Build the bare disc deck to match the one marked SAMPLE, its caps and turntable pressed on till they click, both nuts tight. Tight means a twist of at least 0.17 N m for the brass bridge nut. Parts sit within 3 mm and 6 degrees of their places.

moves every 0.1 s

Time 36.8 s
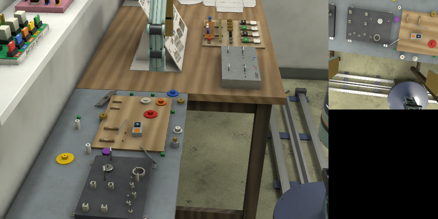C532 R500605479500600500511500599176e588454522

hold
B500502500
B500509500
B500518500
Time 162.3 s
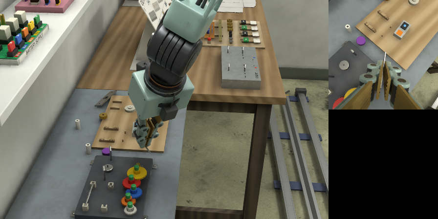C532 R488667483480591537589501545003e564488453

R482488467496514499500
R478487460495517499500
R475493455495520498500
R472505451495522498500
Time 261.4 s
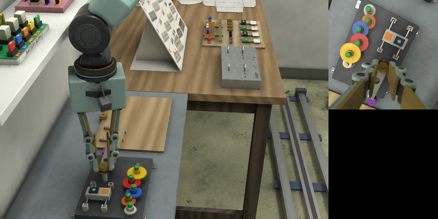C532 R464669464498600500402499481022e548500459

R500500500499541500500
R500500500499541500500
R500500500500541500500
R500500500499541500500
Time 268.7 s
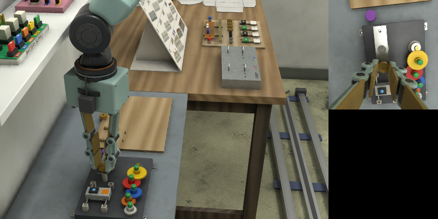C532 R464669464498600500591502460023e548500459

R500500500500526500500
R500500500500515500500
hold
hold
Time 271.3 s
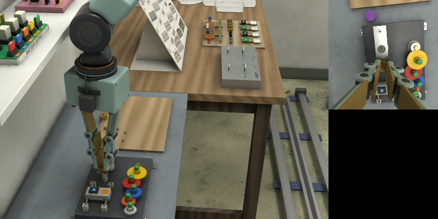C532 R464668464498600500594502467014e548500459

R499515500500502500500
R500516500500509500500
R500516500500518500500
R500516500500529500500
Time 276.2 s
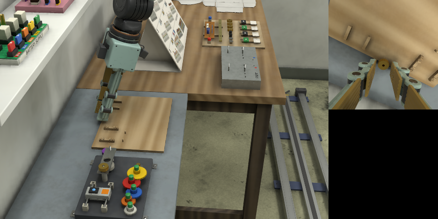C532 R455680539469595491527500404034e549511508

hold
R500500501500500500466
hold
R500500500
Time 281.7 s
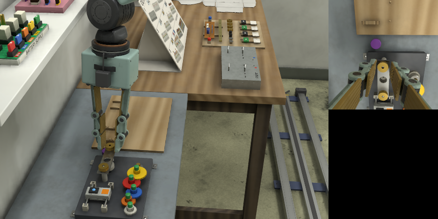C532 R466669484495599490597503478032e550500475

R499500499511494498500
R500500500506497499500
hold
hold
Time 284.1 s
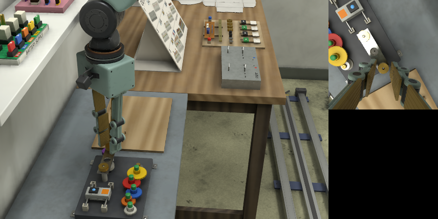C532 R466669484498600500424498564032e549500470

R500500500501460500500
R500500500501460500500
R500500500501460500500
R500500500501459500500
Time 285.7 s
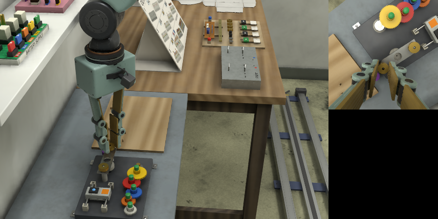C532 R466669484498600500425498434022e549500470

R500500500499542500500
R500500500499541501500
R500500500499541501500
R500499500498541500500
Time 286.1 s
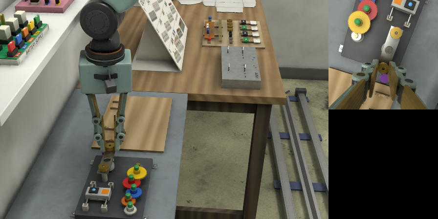C532 R466669484497600501400497499022e549500470

R500499500498541500500
R500499500499541500500
R500499500500541500500
R500499500499541500500
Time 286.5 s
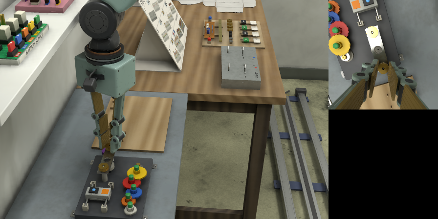C532 R466669484498600501418498557022e549500470

R500499500498541501500
R500499500498541500500
R500499500499541499500
R500499500499541499500
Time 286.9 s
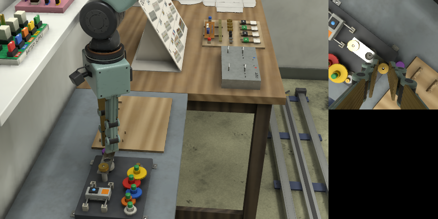C532 R466669484498600500467499594022e549500470

R501499500499541501500
R501499500499541501500
R500499500498541500500
R500499500498541499500
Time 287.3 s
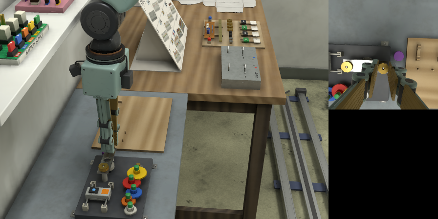C532 R466669484497600501529500596022e549500470

R501499500498541500500
R501499500499541501500
R501499500499541501500
R500500499498541500500
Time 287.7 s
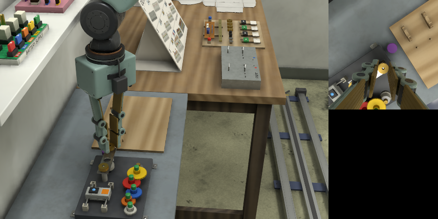C532 R466669484497600501579502561022e549500470

R500500499498541500500
R500500500498541500500
R500499500499541501500
R500499500499541501500
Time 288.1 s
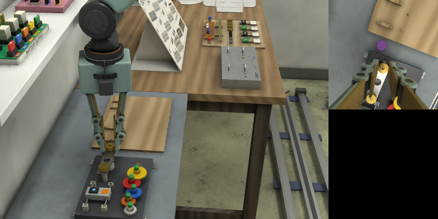C532 R466669484498600501600502503022e549500470

R500499499499541501500
R500499499498541501500
R500499499498541501500
R500499500498541500500
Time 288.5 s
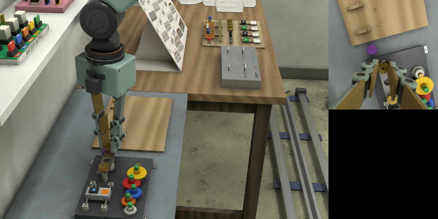C532 R466669484497600500583502444022e549500470

R500499500499541500500
R500499500499541500500
R500499499499539501500
R500499499499533500500
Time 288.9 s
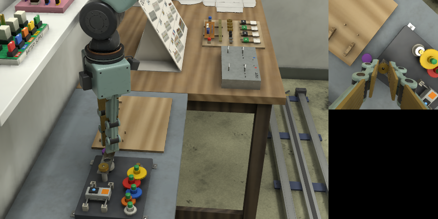C532 R466669484498600501542502409022e549500470

R500499500499524500500
R500499500499512500500
hold
hold
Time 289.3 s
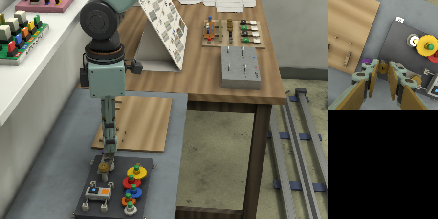C532 R466669484497600501514501401022e549500470

hold
hold
hold
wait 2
R500499499500490500510
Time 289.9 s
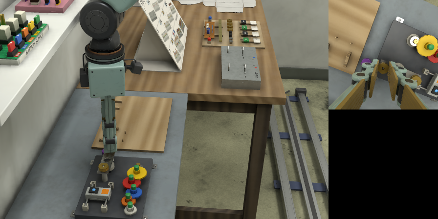C532 R466669484498600500516501401022e549500470

R500499499500478500500
R500499499501468500500
R500499500501462500500
R500500500501459500500
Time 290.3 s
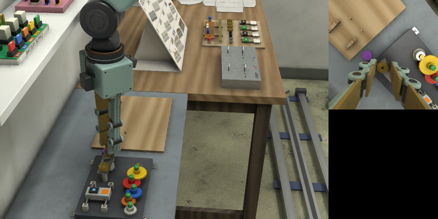C532 R466669484497600500562502421032e549500470

R500500501501459500500
R500500500501459500500
R500500500501459500500
R500500500501459500500
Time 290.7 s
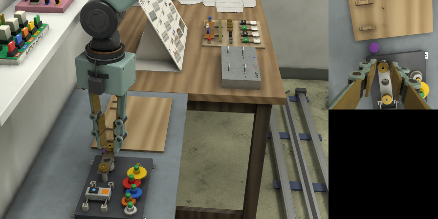C532 R466669484497600500594503465032e549499470

R500500500501459500500
R500500500502459500500
R500500500502459500500
R500500500501459499500
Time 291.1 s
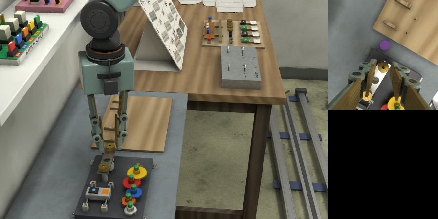C532 R466669484497600501594503534032e550499470

R500500500501459499500
R500501500501459500500
R500500500501459500500
R500500500501459500500
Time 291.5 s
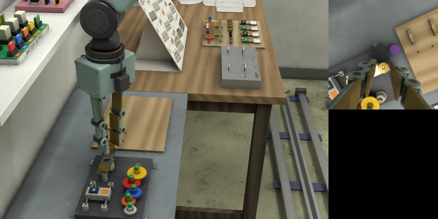C532 R466669484497600500557501582032e549500470

R500500500501459500500
R500499500501459500500
R500500500501459500500
R500500500501460500500
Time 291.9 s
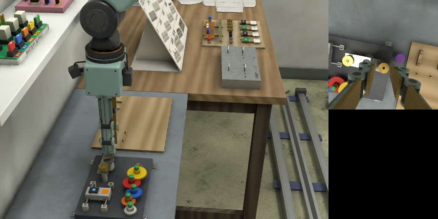C532 R466669484497600500498500600032e549499470

R500500500501460500500
R500500500501459500500
R500500500502459500500
R500500500502459500500
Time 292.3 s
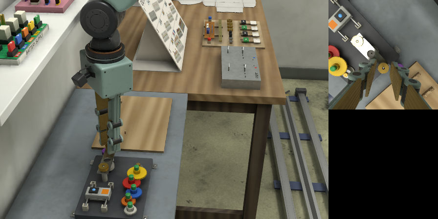C532 R466669484497600500446498584032e549499470

R500500500501459500500
R500500501501459500500
R500500500501459500500
R500500499501459500500
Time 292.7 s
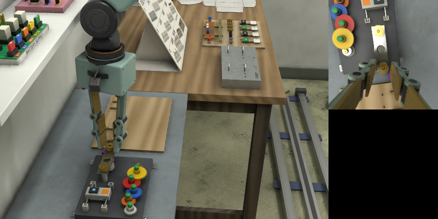C532 R466669484497600500405497530032e549499470

R500500500501459500500
R500500500501459500500
R500500500501460500500
R500500500501459500500
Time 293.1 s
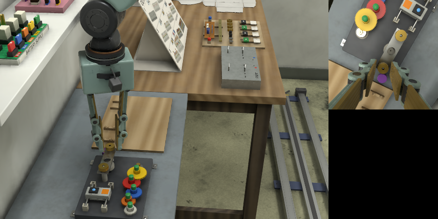C532 R466669484497600500403497476032e549499470

R500500500502459500500
R500500500502459500500
R500500500501461500500
R500500501501468499500
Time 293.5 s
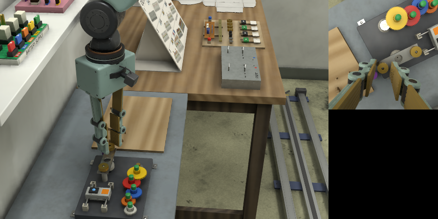C532 R466669484497600500439499420032e549499470

R500500500500479500480
R500500499500500500500
R500500501500520500500
R500500500499533500500
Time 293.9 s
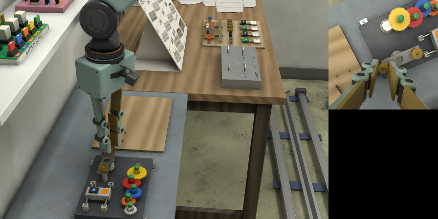C532 R466669484498600501438499421022e549500470

R500500500499540500500
R500500500499542500500
R500500500499542501500
R500500500498541501500
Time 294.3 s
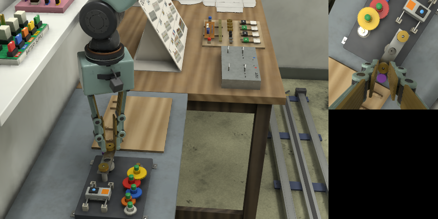C532 R466669484497600501402498479022e549500470

R500500500498541500500
R500500500499541500500
R500500500500541500500
R500500500499541500500
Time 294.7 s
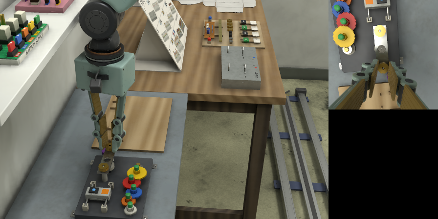C532 R466669484498600501408497540022e549500469

R500500500498541500500
R501500500498541501500
R501500500500541500500
R501500500499541499500
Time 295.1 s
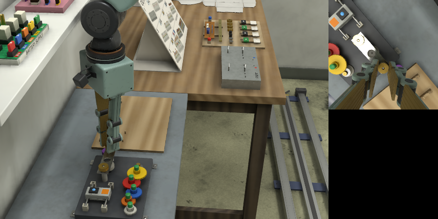C532 R466669484497600500443498582022e550499470

R500500500499540499500
R501500500498540500500
R501500500498541500500
R501500500498541500500
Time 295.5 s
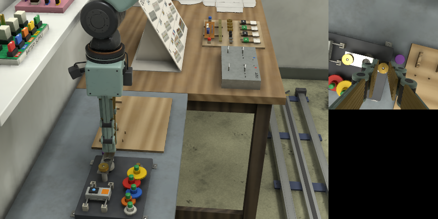C532 R466669484497600500508500600022e549499470

R501500499499541500500
R501500499499541500500
R501500499498541500500
R500500500498541499500
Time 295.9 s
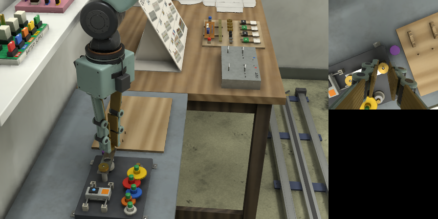C532 R466669484497600501565501576022e549499470

R501500500498541500500
R501500499498541501500
R501500499499541501500
R500500499498541500500
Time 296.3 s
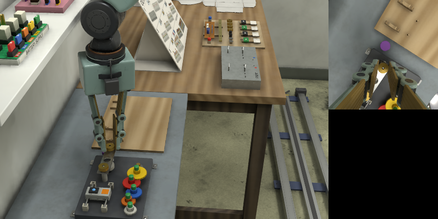C532 R466669484497600501597503523022e550499470

R500500499498540500500
R500500499498541500500
R500500499499541500500
R500500499499540500500
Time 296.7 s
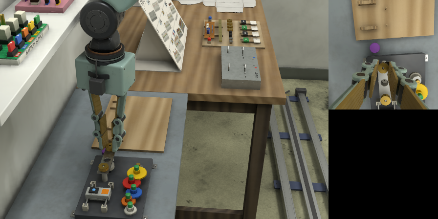C532 R466669484497600501592503462022e549500470

R500500499498540500500
R500500499498541500500
R500500499498541500500
R500500499499541500500
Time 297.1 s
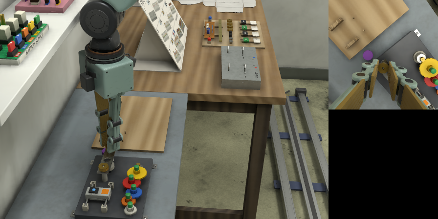C532 R466669484498600501559502419022e549500470

R500500499499538500500
R500500499499531500500
R500500499498521500500
R500500500499510500500
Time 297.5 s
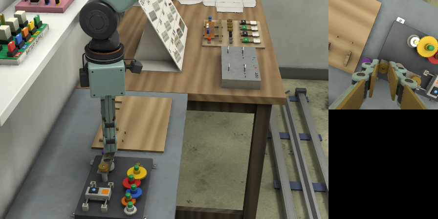C532 R466669484498600501515501401022e549500470

hold
hold
R500500499500489500510
R500500499500477500500
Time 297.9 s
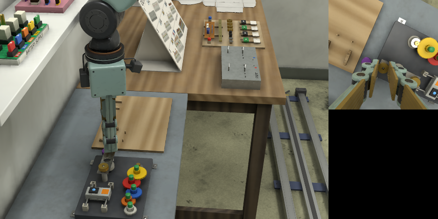C532 R466669484498600500524501403024e549500470

R500500499501468500500
R500500500501462500500
R500500500501459500500
R500500501501458500500
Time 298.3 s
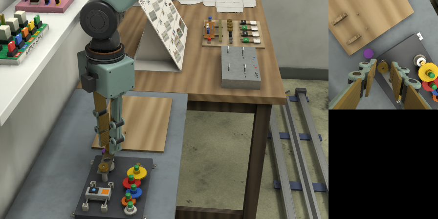C532 R466669484497600500573502432032e549500470

R500500500501458500500
R500500500501459500500
R500500500501459500500
R500500500501459500500
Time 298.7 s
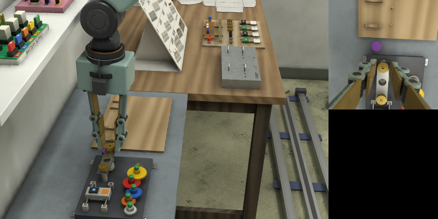C532 R466669484497600500599503488032e549499470

R500500500501459500500
R500500500501459500500
R500500500501460500500
R500500500501459500500
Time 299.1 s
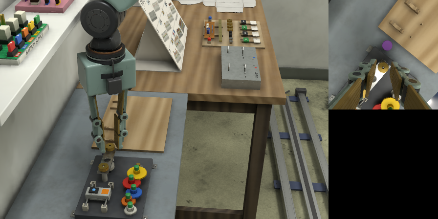C532 R466669484497600500588503548032e550499470

R500500500502459500500
R500500500502459500500
R500500500501459499500
R500500500501459499500
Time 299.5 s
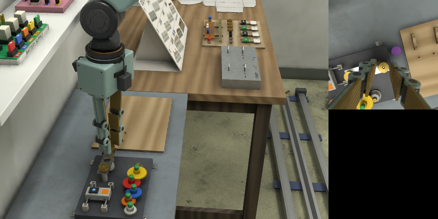C532 R466669484498600500543501590032e549499470

R499500500501459500500
R500500500501459500500
R500500500501460500500
R500500500501460500500
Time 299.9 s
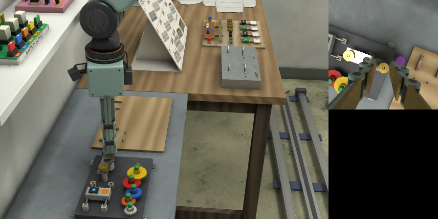C532 R466669484497600500483499599032e549500470

R500499500501459500500
R500500500501459500500
R500500500501459500500
R500500500501459500500
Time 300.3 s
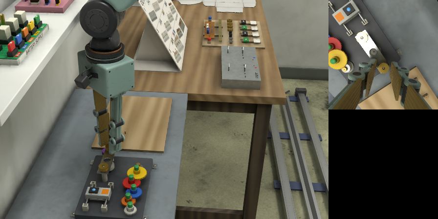C532 R466669484497600500428498570032e549500470

R500500500501459500500
R500500500501459500500
R500500500501459500500
R500500500501459500500
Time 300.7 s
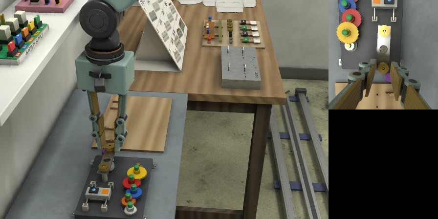C532 R466669484498600500402498522032e549500470

R500500500501459500500
R500500500501459500500
R500500500501459500500
R500500500501459500500
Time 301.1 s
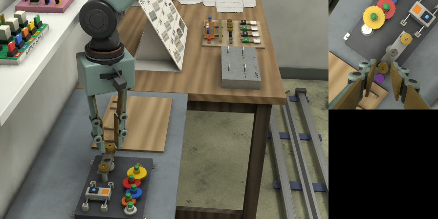C532 R466669484498600500411498454032e549500470

R500500500501459500500
R500500500501461500500
R500500500501467500500
R500500500501479500480
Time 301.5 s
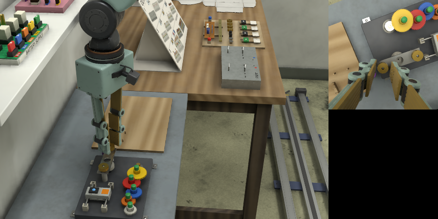C532 R466669484498600500444499417032e549500470

R500500500500501500500
R500500500499521500500
R500500500499533500500
R500500500499539501500
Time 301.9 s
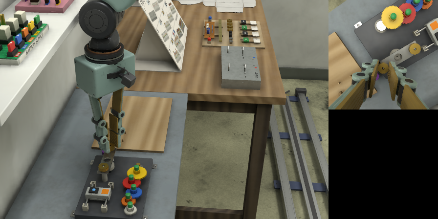C532 R466669484498600500423499436022e549500470

R500500500499541501500
R500500500499542500500
R500500500499541500500
R500500500499541500500
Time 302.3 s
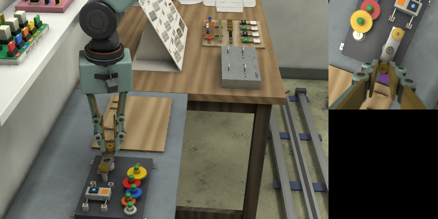C532 R466669484498600501400498494022e549500470

R500500500498541501500
R500500500498541501500
R500500500499541500500
R500500500500541499500
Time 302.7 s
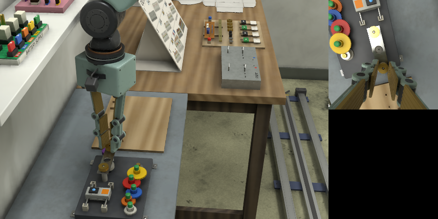C532 R466669484498600501416497554022e549500470

R500500500499541500500
R501500500498541501500
R501500500498541501500
R501500500499541499500
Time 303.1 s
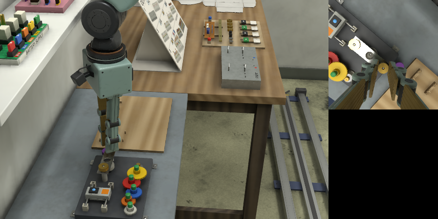C532 R466669484496600501463498593022e550499470

R501500500499541499500
R501500500498541500500
R501500500498541500500
R501500500498541500500
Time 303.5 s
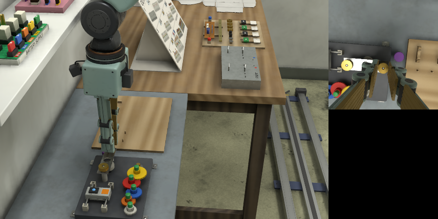C532 R466669484497600501524500597022e550499470

R501500499498541499500
R501500499498540500500
R501500499498540500500
R501500499498541500500
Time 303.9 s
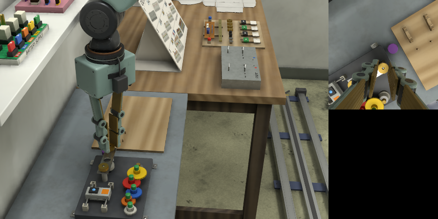C532 R466669484497600501576501565022e549500470

R501500499498541500500
R501500499498541500500
R500500499499541500500
R500500499499541500500
